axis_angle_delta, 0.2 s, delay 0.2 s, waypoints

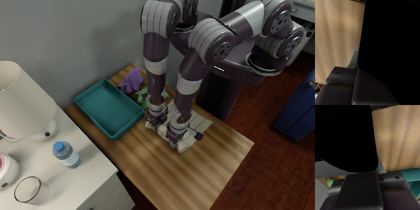R 384 -44 23, 2 0 -100, 100 0 2, 32. L 384 70 17, 1 0 -100, -100 0 -1, 37. Base. Camera 706 275 790, -43 -42 -80, -68 73 -2

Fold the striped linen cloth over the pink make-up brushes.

right position: 0.0 -0.1 -0.3; rotation: 0.86 0.28 0.42 0.5; gripper: 3.0
left position: -0.1 -0.1 -0.1; rotation: 0.26 0.79 -0.55 0.6; gripper: 3.5
base: 0.0 0.0 0.0
